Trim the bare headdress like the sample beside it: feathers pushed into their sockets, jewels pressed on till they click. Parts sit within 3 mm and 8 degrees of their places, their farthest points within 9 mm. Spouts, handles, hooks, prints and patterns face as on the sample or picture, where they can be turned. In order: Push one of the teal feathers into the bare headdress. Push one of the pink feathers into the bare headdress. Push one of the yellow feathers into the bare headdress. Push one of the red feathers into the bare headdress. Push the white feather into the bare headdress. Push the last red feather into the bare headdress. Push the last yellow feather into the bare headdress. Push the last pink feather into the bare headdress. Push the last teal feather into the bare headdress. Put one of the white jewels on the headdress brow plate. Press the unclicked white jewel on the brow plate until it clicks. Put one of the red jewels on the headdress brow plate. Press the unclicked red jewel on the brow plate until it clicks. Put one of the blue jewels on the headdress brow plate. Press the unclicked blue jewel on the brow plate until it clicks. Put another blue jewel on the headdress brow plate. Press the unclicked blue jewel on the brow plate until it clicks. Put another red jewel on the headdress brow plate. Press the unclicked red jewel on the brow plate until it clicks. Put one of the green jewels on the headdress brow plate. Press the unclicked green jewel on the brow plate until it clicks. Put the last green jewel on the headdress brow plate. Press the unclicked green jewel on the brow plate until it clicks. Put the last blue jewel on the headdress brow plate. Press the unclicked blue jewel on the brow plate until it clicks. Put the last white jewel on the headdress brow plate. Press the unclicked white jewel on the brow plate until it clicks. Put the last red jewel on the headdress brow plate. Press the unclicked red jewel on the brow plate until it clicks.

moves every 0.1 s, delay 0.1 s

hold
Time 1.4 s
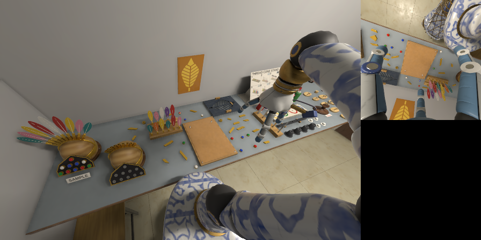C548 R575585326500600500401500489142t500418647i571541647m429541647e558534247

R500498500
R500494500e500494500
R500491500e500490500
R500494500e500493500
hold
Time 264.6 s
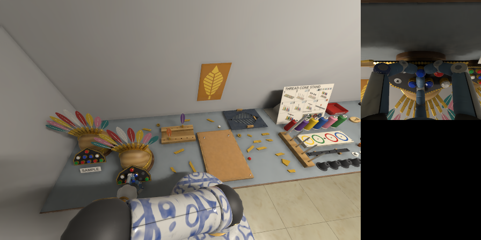C548 R437677300492562578411461522016t500483631i514508631m487507631e469562248

Rt500501499i498499499m502499499
R500499500t500499500i501500500m499500500
Rt500499500i501501500m499500500
Rt500498500i501501500m498501500
Rt500498500i502501500m498501500
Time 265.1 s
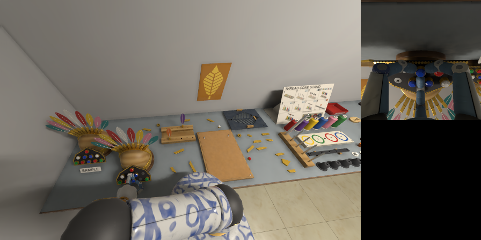C548 R437677300492562578411461522019t500482632i516508631m485508632e469561248

Rt500498500i502501500
hold
Ri501502500
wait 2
R501501500m499501500
R501502499
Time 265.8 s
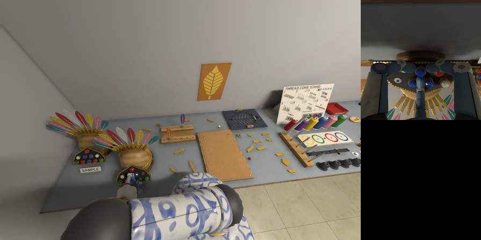C548 R437677300492562578411461522023t500480632i518510631m484509632e469561248

hold
R500499499i499499500
R500497497
R501495494m499500500
R501494493i501500501
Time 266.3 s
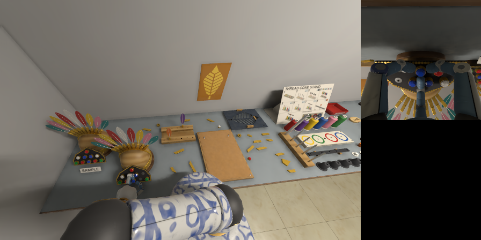C548 R437677298492562578411461522024t500479632i517510631m483510632e469561248

R501495493i501501501m499501500
R501497495t500499501m499501501
Ri501501501
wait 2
R500499501t500505500i496498500m504498500
hold
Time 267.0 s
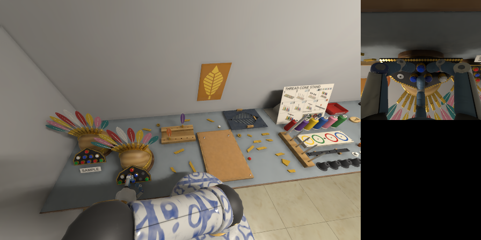C548 R437675296492562578411461522026t500479632i518511633m482510633e471560247

R500500502t500505500i496497500m505497500
R500501502t500504500i496497500m505497500
R500502503t500504500i496498500
R499503504t500502498i496498497m504497497
R499505506t500509494i487493490m513493490
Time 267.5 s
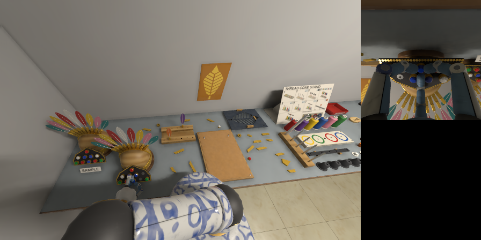C548 R437675297492562578411461522012t500486633i513507633m488507633e471560247

R499507509t500506496i491495494m510495494
R499509511t500503499i496498499m506498498
R498510513500500500500t500500502m501499502
hold
Rt500499503
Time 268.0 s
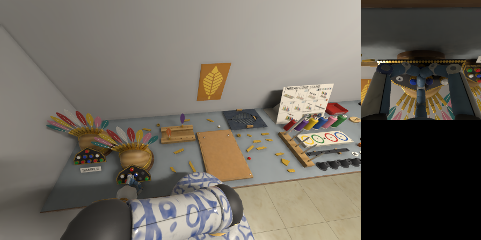C548 R436676299492561578411460522002t500489628i506503626m492505627e469561249

R498505505
R499501501
R499500501
R499501502t500500502
Rm501500501
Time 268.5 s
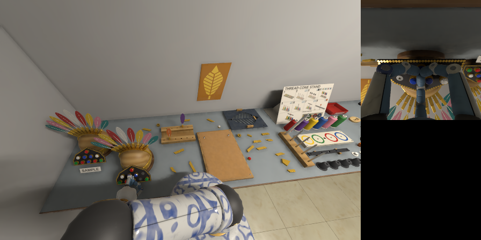C548 R437676298492562578411461522002t500489630i507503628m493504629e470560248

hold
R499501502
R500499499t500497502i504503503m497502502
R501496496t500492502i509506503m491505503
R506490493497500500500t500488502i512508503m487507503
R512485495493500500500i510506502
R520485505489500499500m494504501
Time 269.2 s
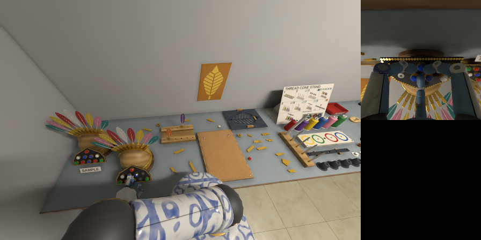C548 R438673296492563577411461522019t500481632i514508632m485508632e473558248

R526487514485500498500
R529488519483500498500
R529488521482500498500
R530490522482500497500
R530492522482500497500
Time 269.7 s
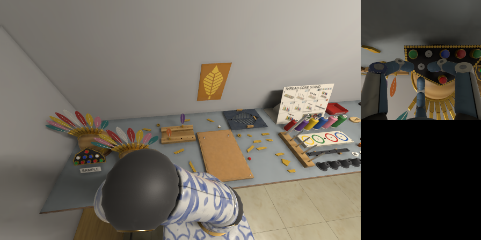C548 R452667302493582556410471532032t500476633i520512633m480512633e490541262

R530494521482501497500
R531495520482501497500
R531495521482500498500
R533496522483499498500
R538497524485499498500
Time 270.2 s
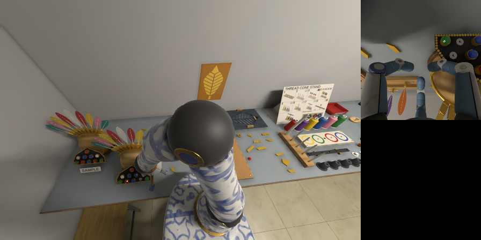C548 R469664312497597525409487540032t500476633i520512633m479512633e509533278

R542497526487500498500
R544497527489500498500
R546498528491500498500
R547499528495500499500
R547500528498500499500
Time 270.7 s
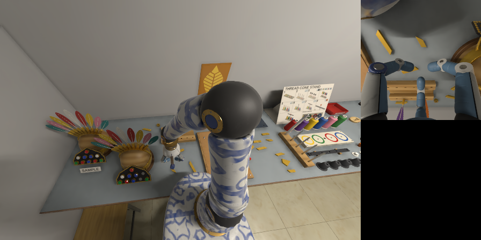C548 R491662326499600502409499541032t500476633i520512633m479512633e522533288

R547501528
R546502529
R545502530
R545502531
R544504532
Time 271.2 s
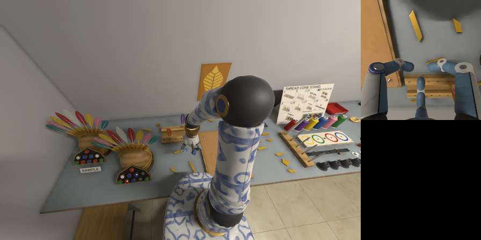C548 R516663342499600499409499541032t500476633i520512633m479512633e531534295

R543505533
R541505534
R541505534
R540506535
R538507536
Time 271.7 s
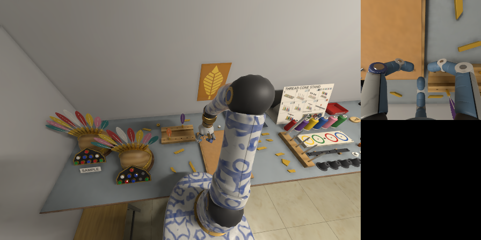C548 R540665360499600499409499541032t500476633i520512633m479512633e540540307

R537508538
R536508538
R535509538
R534511539
R533513540501500499500
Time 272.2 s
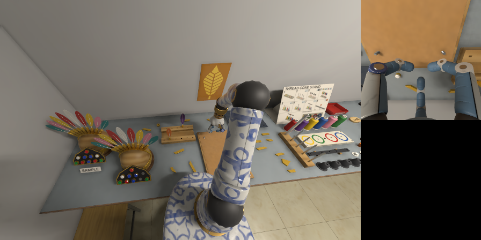C548 R560670381499600499409499541032t500476633i520512633m479512633e551553321

R532514539
R528515534501500499500
R522516528
R513514518
R506510509
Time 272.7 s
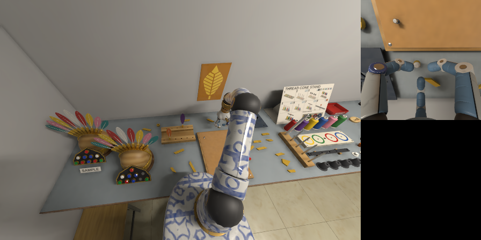C548 R577678400499600499409500541032t500476633i520512633m479512633e560572333

hold
R500501501
hold
hold
R499504500
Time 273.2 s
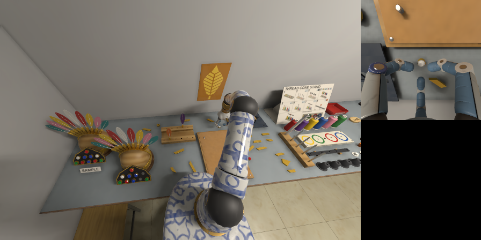C548 R579681402500600500409500541032t500476633i520512633m479512633e561575335

R499510500
R499516500
R499519500
R500517500
R500513500
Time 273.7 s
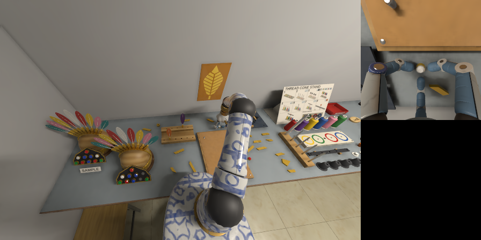C548 R578688402500600500409500541032t500476633i520512633m479512633e561579337

R500508500
R500504500
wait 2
R500501500t500506500i496498500m504497500
R500500500
Rm504497500
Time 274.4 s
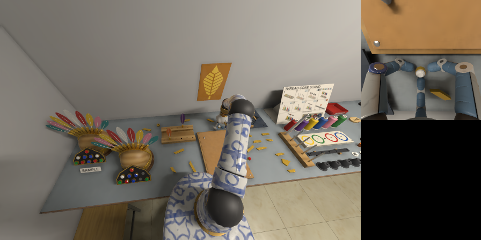C548 R578690403500600500409500541030t500477632i520511632m480512632e561581338

Rt500503500i496498500m504498500
Rt500503500i496498500m504498500
Rt500503500i496498500m504498500
Rt500499499i499499499m501499499
Rt500502498i496498497m504498497
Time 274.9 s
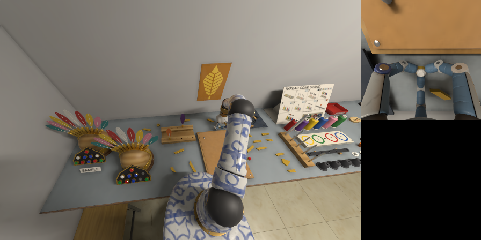C548 R578690403500600500409500541018t500483633i515509633m485508633e561581338

Rt500505496i493496494m508496494
Ri492495495e489500504
Ri493496496m508496495e481500506
Rm507496496e479501507
Re480502506
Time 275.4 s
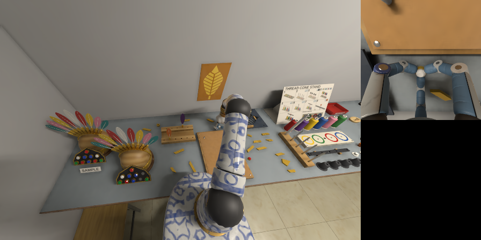C548 R578690402500600500409500541016t500484631i514508631m487508631e557581339

R500499500e484502505
R500497500e493500502
R499493499e500495498
R498486498
R492478496501500500500
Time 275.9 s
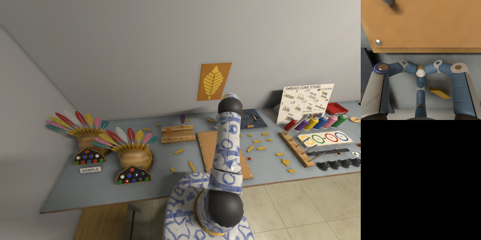C548 R578689402500600500409500541016t500484631i514508631m487508631e551581340

R483473490503500500500
R474469484505500501500
R467469479507500501500
R463470477508499501500
R462470477507500501500
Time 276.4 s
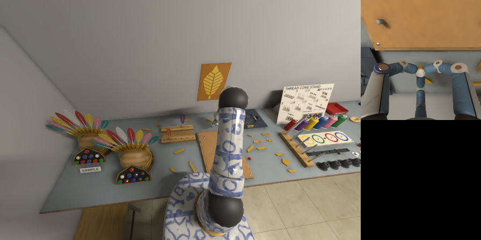C548 R567674396499600509409496541016t500484631i514508631m487507631e544562330

R461470477507500501500
R461471477507500502500
R461470476507500502500
R462470476507500501500
R461470477508500501500
